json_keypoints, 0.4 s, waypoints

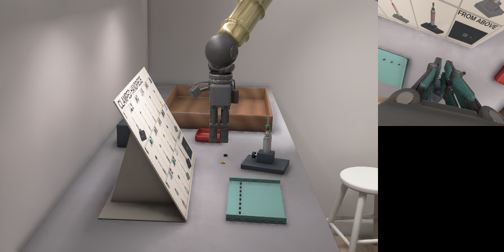R 722 -335 95, 0 -1 -100, -24 -97 1, 10. Camera 1080 919 497, -21 -94 -28, -98 21 2
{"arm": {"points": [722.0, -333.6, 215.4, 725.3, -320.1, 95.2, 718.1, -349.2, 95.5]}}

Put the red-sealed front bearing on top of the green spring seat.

{"arm": {"points": [678.3, -327.3, 294.3, 680.9, -315.2, 174.2, 674.3, -341.9, 174.5]}}
